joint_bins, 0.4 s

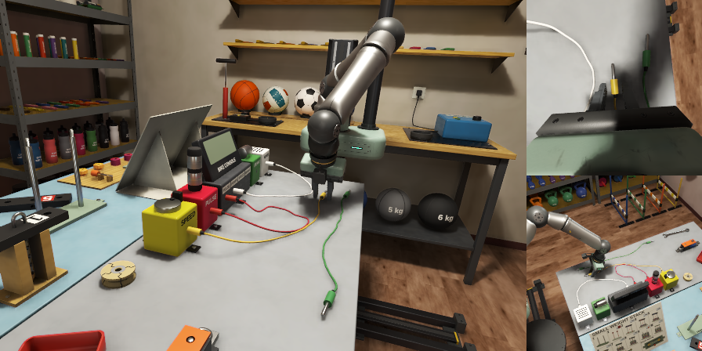R joints -30 60 -39 90 38 70 161, 522 43 15, -41 4 -91, 9 100 0, 28. Torso joints 519. Base. Camera 1398 118 347, -91 -26 -32, -29 95 5

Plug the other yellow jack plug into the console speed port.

128 128 128 128 128 128 128 0 128 128 128 128
